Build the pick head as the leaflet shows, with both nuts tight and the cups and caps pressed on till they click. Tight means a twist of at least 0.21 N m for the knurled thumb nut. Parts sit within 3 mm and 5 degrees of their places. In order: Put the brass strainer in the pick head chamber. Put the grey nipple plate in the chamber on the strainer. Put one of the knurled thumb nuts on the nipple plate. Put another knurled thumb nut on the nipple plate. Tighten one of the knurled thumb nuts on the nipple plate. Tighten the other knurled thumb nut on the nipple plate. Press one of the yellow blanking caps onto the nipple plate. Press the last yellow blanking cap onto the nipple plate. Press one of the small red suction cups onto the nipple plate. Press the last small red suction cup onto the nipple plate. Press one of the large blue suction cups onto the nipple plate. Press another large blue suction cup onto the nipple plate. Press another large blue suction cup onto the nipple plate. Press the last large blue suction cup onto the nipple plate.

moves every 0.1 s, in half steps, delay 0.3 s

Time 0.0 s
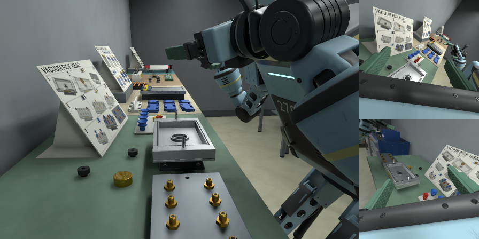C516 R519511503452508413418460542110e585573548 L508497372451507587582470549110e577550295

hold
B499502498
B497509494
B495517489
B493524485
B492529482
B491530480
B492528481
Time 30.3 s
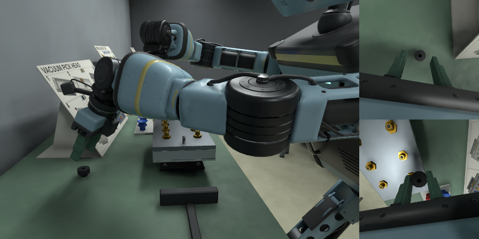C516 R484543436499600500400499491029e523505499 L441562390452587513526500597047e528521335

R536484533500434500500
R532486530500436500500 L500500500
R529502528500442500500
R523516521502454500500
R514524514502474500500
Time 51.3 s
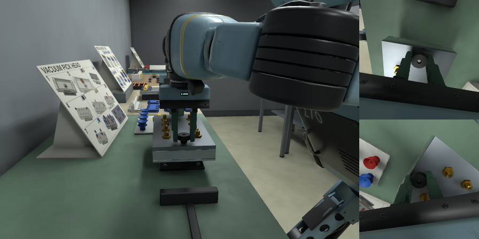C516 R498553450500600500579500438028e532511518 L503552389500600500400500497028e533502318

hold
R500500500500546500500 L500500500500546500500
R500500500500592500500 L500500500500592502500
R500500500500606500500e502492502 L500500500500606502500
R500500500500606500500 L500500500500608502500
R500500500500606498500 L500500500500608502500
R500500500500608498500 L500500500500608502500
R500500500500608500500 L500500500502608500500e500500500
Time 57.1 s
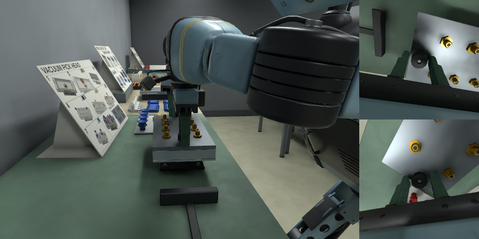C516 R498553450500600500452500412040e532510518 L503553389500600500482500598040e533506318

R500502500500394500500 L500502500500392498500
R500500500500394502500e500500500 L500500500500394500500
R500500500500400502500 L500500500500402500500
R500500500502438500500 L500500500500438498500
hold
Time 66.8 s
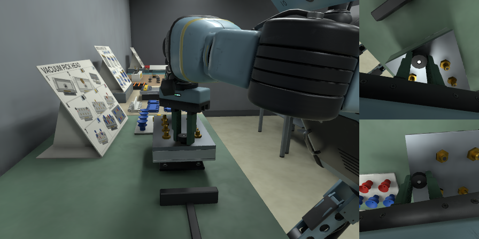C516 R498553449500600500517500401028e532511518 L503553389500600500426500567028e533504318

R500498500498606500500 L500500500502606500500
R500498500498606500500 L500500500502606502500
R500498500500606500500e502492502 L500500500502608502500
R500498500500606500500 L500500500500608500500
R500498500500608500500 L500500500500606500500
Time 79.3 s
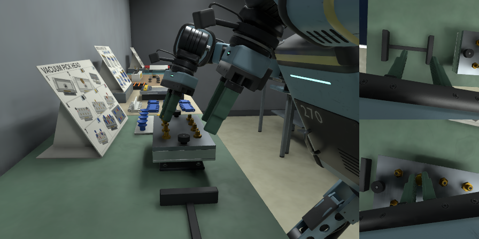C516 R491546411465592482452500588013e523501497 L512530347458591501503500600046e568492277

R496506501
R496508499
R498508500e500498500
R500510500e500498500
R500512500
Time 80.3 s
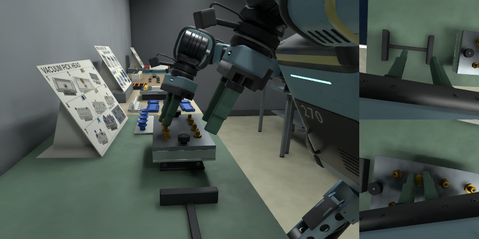C516 R490550411465592481452500588018e523502497 L513530347458591501503500600046e568492277

hold
R500512502
R500506502
R500500502
R500494502
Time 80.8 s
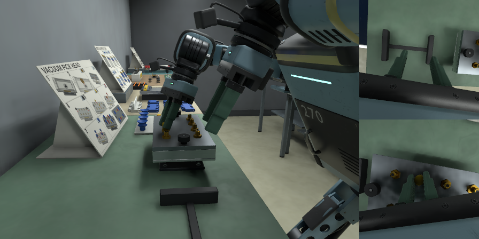C516 R490551411464591481453500588018e523503497 L513530347458591501503500600046e568492277

hold
hold
R500494502500500500514
hold
hold
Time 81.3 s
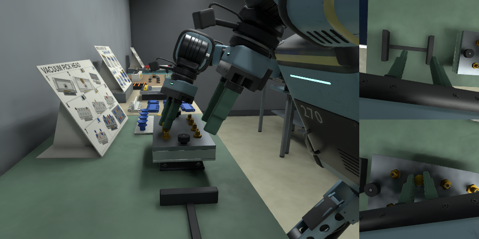C516 R490551411465592481453500588018e523503497 L512530347458591501503500600046e568492277

hold
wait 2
R500482500
R499464504500500500503
R496454530500506500500
R490458559500514500500
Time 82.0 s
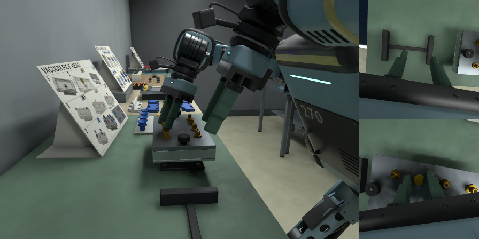C516 R490550411465592481453500588032e523502497 L512530347458591501503500600046e568492277

R487480587500520498500e528492562
R485506603500524498500e535502573
R486518609500526500500e540512578
R484520611500526500500e543518574
R484520611500526500500e546518568
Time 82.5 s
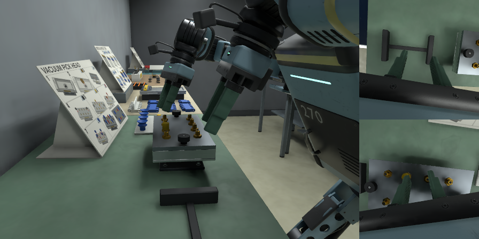C516 R488541423464592485461500592035e527498506 L512530347458591501503500600046e568492277

R486520609502526500500e548518565
R486518609502526500500e547518557
R484518609500524500500e550518553
R484516609500524500500e552512549
R486520611500526500500e549514543
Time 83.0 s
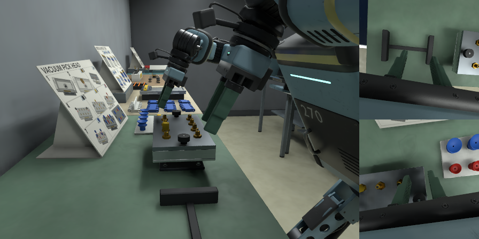C516 R484546453461592494485500599035e539503526 L512530347458591501503500600046e568492277

R486518609500526500500e547514538
R486518609500526500500e544512532
R486518609502526500500
R486522607502524500500
R487530597500522500500
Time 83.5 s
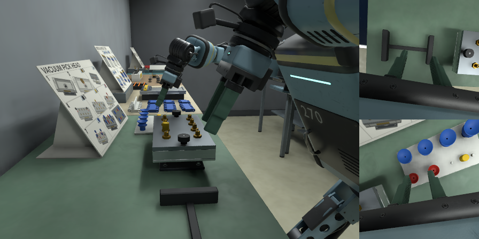C516 R480551484461592503509500600035e553507539 L512530347458591501503500600046e568492277

R489538581500520500500
R494542550500512500500
R498536518
R499520504
R500506500502500500500
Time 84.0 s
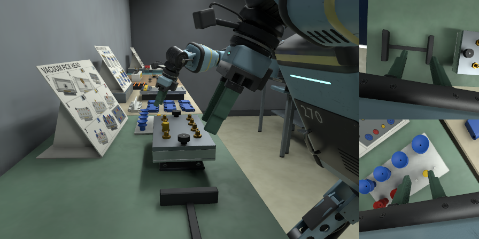C516 R477559511463592512531500595035e563511545 L512530347458591501503500600046e568492277

hold
hold
R500510498
R501520496
R502528498
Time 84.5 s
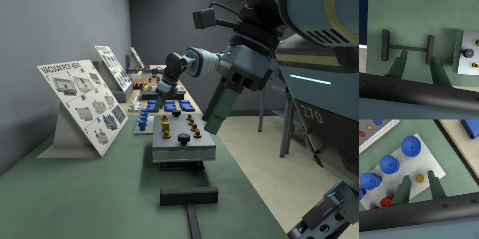C516 R476564514463592513532500595035e563513545 L512530347458591501503500600046e568492277

R502530500
R500528500
R500522500
R500512500
hold
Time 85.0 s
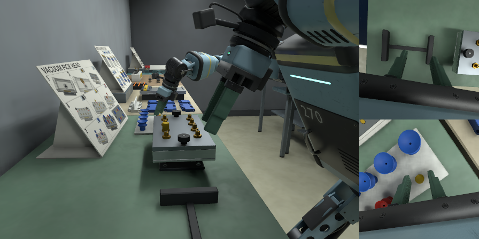C516 R477570513463592513532500595035e563514545 L512530347458591501503500600046e568492277

hold
R500500500500500500465
hold
hold
hold
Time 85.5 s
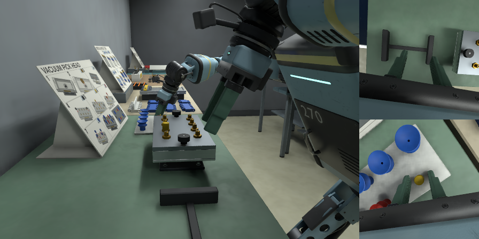C516 R477572513463592513532500595035e563515545 L512530347458591501503500600046e568492277

hold
hold
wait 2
R500484500
R501466496e500486500
R507446481500496500500e500480500
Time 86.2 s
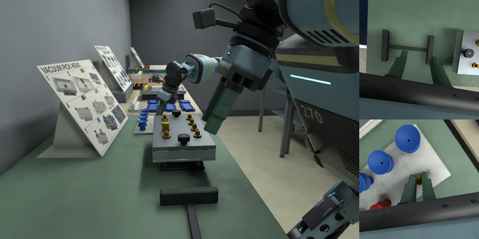C516 R477572513463592513532500595012e563515545 L512530347458591501503500600046e568492277

R515434460500490500500e496482498
R525444433500484500500e491484495
R531460413500478498500
R534468406500474498500
R535470402498474500500
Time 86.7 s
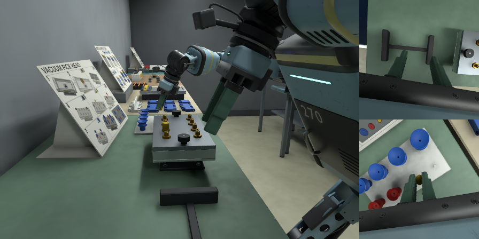C516 R479560507462592511527500596012e563512545 L512530347458591501503500600046e568492277

R535470402498474500500
R535468402500474500500e465480477
R535468402500476500500e463474471
R537470402500476498500e458472466
R537472404500474498500
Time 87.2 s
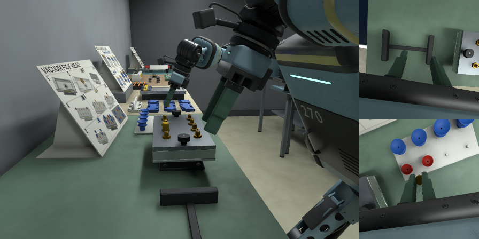C516 R489551480461592502504500600012e557508542 L512530347458591501503500600046e568492277

R537468404498474500500
R537470402498476500500
R537470402500474500500
R537472402500474500500e455468440
R537478404498474500500e460470438
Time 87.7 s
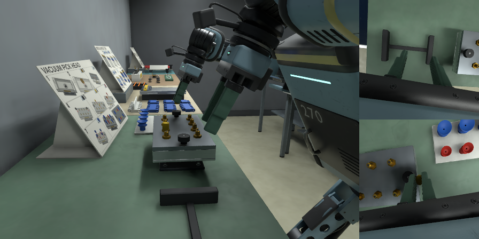C516 R499542454461592492480500598012e546502532 L512530347458591501503500600046e568492277

R531508419500478500500e464488449
R522536440500484500500
R512544467
R506538489498498500500
R502520498
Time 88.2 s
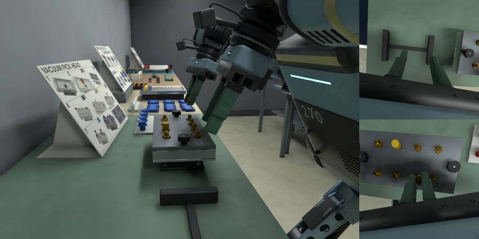C516 R508540429464592484458499591012e533495516 L513530347458591501503500600046e568492277

R500506500
hold
hold
R498504502
R498506502
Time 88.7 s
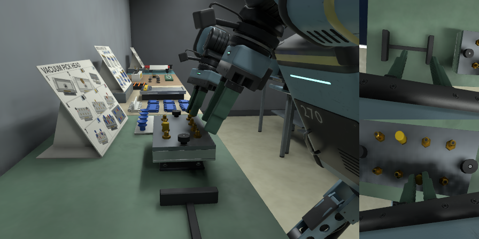C516 R509546426464592483457500590015e530499513 L512530347458591501503500600046e568492277

R500508500
R500508500
R500512500
R500514500
R500516500
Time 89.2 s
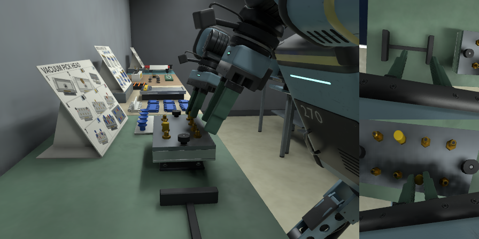C516 R509547426464592483457500590017e530499513 L512530347458591501503500600046e568492277

R498522500
R500518500
R500518500
R500520500
R498518500
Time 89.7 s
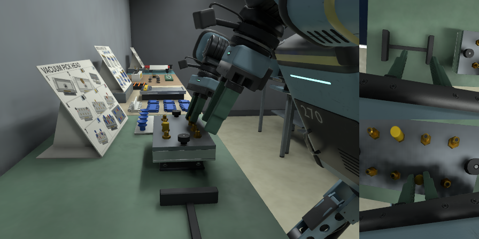C516 R509551426464592483457500590018e530501513 L513530347458591501503500600046e568492277

R498512500
R498506500
R498500500
R498494500
hold
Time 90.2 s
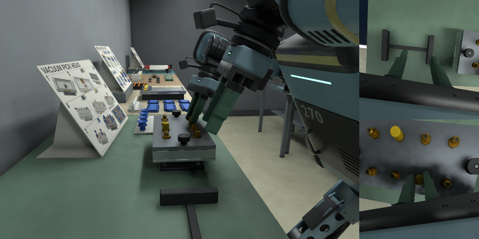C516 R509551426464592483457500590018e530502513 L513530347458591501503500600046e568492277

hold
R498494500500500500514
hold
hold
hold
hold
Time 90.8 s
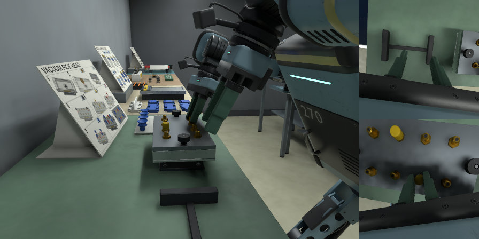C516 R509551426465592483457500590018e530502513 L512530347458591501503500600046e568492277

hold
R500484500
R499468504500500500511
R489454519500504500500e514474514
R476452541500512500500e524474529
R460474563500518498500
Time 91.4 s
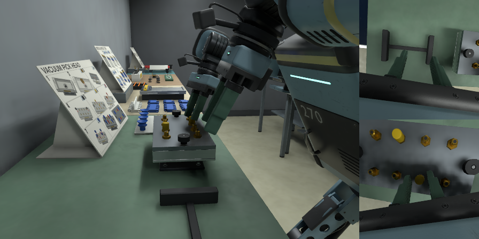C516 R509548426465592483457500590032e530501513 L512530347458591501503500600046e568492277

R449502580500522498500
R444514590500526498500
R446514590502526498500
R446514588502526498500e530514536
R446516588500526500500e530510532
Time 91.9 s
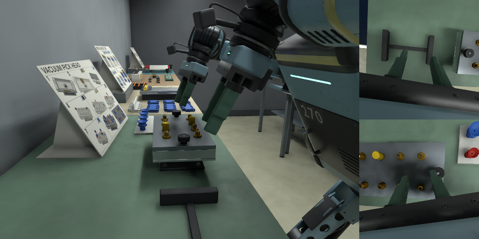C516 R499542442463592488471500596043e537498521 L512530347458591501503500600046e568492277

R447520586500526500500
R451528582500526498500
R461546564502520498500
R474562543502512500500
R485556522
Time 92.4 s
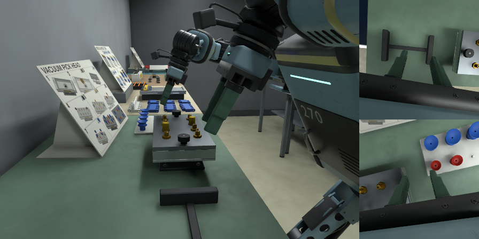C516 R484547466463593498495500600043e545503532 L512530347458591501503500600046e568492277

R495538507
R498518500
hold
hold
R502500500
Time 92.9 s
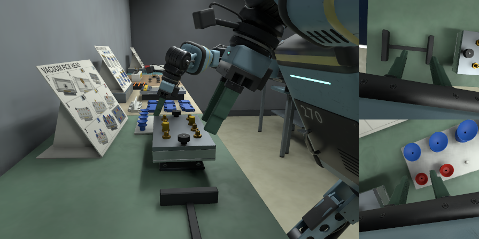C516 R479559474464593501503500600043e547509534 L512530347458591501503500600046e568492277

R502502500
R502512502
R502522502
R501530504e500504500
R502536502
R500532500
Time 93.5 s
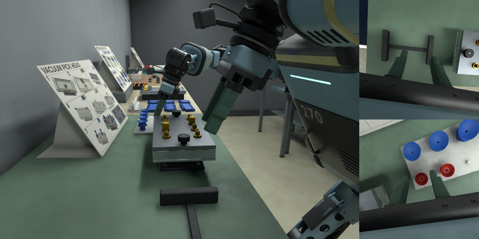C516 R479561474464593501503500600043e547510534 L512530347458591501503500600046e568492277

R500524500
R500514500
hold
hold
R500500502500500500460
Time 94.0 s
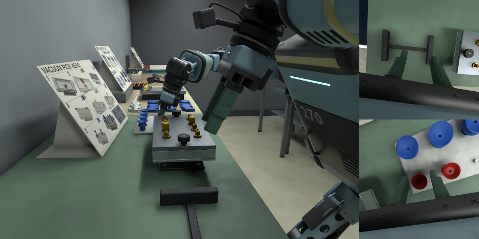C516 R480569475463593501503500600043e547512535 L512530347458591501503500600046e568492277

R500500502500500500460
R500500500500500500461
hold
hold
hold
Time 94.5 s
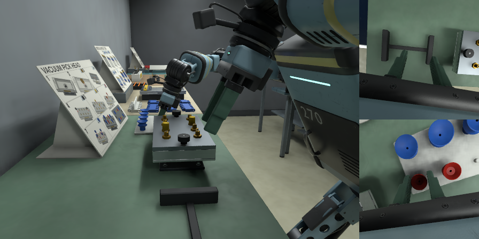C516 R480569475464593501503500600029e547512535 L512530347458591501503500600046e567492277

hold
R500484500
R500462498
R503436494
R508414485
